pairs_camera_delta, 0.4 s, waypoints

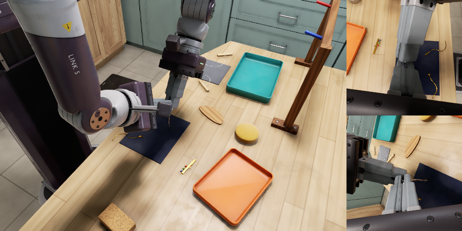R -20 -21 586, 53 -5 85, 14 99 -3, 4. L -4 -31 609, -26 94 22, -81 -34 48, 4. Camera 531, 0 -69 -72

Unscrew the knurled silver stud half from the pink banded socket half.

R: position x=-1 y=+0 z=+0 rotation rx=-8.3 ry=+0.7 rz=-13.5 grip=-4 | L: position x=+1 y=+1 z=+1 rotation rx=+0.2 ry=+0.1 rz=-0.2 grip=-4
